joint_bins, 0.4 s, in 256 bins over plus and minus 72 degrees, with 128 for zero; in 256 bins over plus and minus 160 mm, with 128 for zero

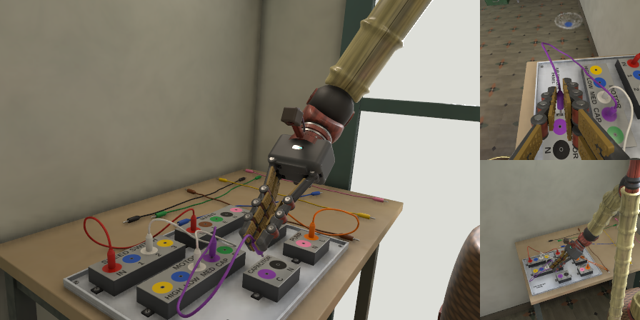R joints -22 -4 49 106 81 49 38, 389 368 104, -9 77 -63, 99 11 -1, 9. Torso joints 139. Camera 107 737 316, 65 -73 -22, -74 -67 6

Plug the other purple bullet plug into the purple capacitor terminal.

128 130 130 127 131 129 124 0 128
